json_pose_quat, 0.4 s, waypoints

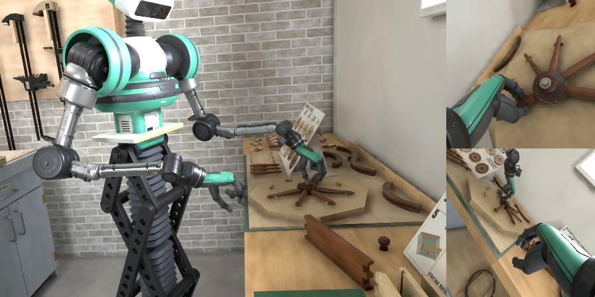R 367 -102 946, 36 20 -91, 58 71 39, 26, tips 15 26 124, 24 67 125, 6 67 125, -10 40 66, -21 39 60. L 510 284 902, 0 3 -100, -100 1 0, 15, tips 15 -32 124, 23 -62 125, 6 -61 125, -10 -41 59, -22 -41 54. Base. Camera 775 -974 1344, -43 87 -23, 90 43 -7
{"right": {"position": [0.367, -0.102, 0.946], "rotation": [0.137, 0.343, 0.915, 0.161], "gripper": 0.026, "thumb": [0.015, 0.026, 0.124], "index": [0.024, 0.067, 0.125], "middle": [0.006, 0.067, 0.125], "ring": [-0.010, 0.040, 0.066], "little": [-0.021, 0.039, 0.060]}, "left": {"position": [0.510, 0.284, 0.902], "rotation": [0.009, -0.704, 0.710, 0.012], "gripper": 0.015, "thumb": [0.015, -0.032, 0.124], "index": [0.023, -0.062, 0.125], "middle": [0.006, -0.061, 0.125], "ring": [-0.010, -0.041, 0.059], "little": [-0.022, -0.041, 0.054]}, "base": [0.000, 0.000, 0.000]}

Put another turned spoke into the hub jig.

{"right": {"position": [0.367, -0.103, 0.946], "rotation": [0.133, 0.348, 0.914, 0.159], "gripper": 0.025, "thumb": [0.015, 0.027, 0.124], "middle": [0.006, 0.068, 0.125], "ring": [-0.010, 0.040, 0.065], "little": [-0.021, 0.039, 0.059]}, "left": {"position": [0.509, 0.272, 0.899], "rotation": [0.002, -0.705, 0.709, 0.006], "gripper": 0.001, "thumb": [0.015, -0.037, 0.122], "index": [0.023, -0.059, 0.125], "middle": [0.006, -0.060, 0.124], "ring": [-0.010, -0.041, 0.060], "little": [-0.021, -0.040, 0.055]}, "base": [0.000, 0.000, -0.001]}
